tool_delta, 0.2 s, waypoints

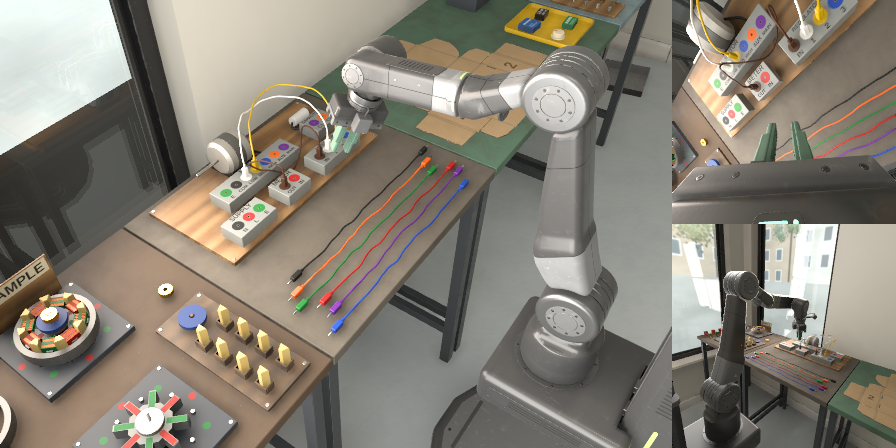R -13 838 1073, -35 93 6, 90 33 28, 19. Base. Camera 1839, -2 71 71, 100 3 0

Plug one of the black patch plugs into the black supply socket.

R471479506500488516500
